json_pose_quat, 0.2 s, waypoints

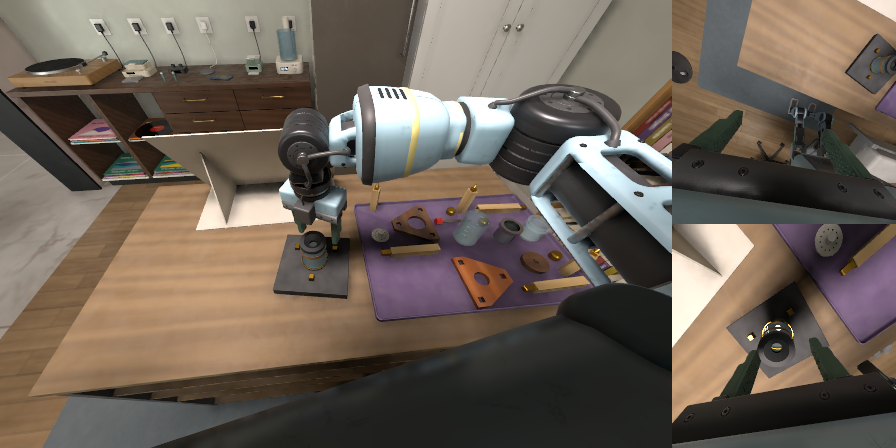R 492 -61 130, 0 -3 -100, -62 -78 2, 69. L 329 300 383, 0 0 -100, 0 -100 0, 110. Base. Camera 196 -20 506, 63 -17 -76, -26 -97 0
{"right": {"position": [0.492, -0.061, 0.130], "rotation": [0.015, 0.944, -0.328, 0.006], "gripper": 0.069}, "left": {"position": [0.329, 0.300, 0.383], "rotation": [0.000, 1.000, 0.000, 0.001], "gripper": 0.110}, "base": [0.000, 0.000, 0.000]}

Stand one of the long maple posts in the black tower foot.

{"right": {"position": [0.485, -0.116, 0.135], "rotation": [0.070, 0.893, -0.445, 0.021]}, "left": {"rotation": [0.000, 1.000, 0.000, 0.000]}, "base": [-0.001, 0.000, -0.001]}
